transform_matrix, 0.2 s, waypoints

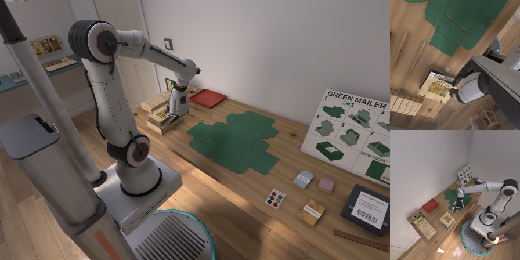R 433 208 161, 2 86 -51, -17 -50 -85, 0, tips 21 53 176, 23 82 178, 9 61 93, -14 59 83, -31 58 75. Base. Camera -174 -594 749, 55 58 -60, 67 -74 -10
matrix: 0.985 -0.168 0.023 0.433 -0.105 -0.496 0.862 0.208 -0.134 -0.852 -0.506 0.161; gripper: 0.000; thumb: 0.021 0.053 0.176; index: 0.023 0.082 0.178; middle: 0.009 0.061 0.093; ring: -0.014 0.059 0.083; little: -0.031 0.058 0.075
base: 0.000 0.000 0.000

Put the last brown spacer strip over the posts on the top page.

matrix: 0.985 -0.169 0.017 0.433 -0.100 -0.497 0.862 0.202 -0.138 -0.851 -0.507 0.179; thumb: 0.021 0.052 0.177; middle: 0.009 0.061 0.101; ring: -0.014 0.058 0.091; little: -0.030 0.056 0.080
